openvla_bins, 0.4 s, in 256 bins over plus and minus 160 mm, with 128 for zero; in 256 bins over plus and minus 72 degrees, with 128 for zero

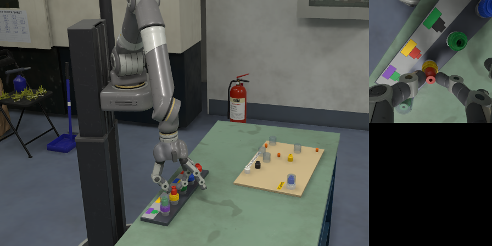R -37 214 1679, 7 92 38, 96 -17 23, 14, tips 0 -19 175, 30 95 176, 0 18 177, -30 95 176. Base. Camera 1718, -3 -93 -37

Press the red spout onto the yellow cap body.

128 121 125 128 128 128 31 128 108 136 128 128 128 128 158 142 128 128 128 128 128 128
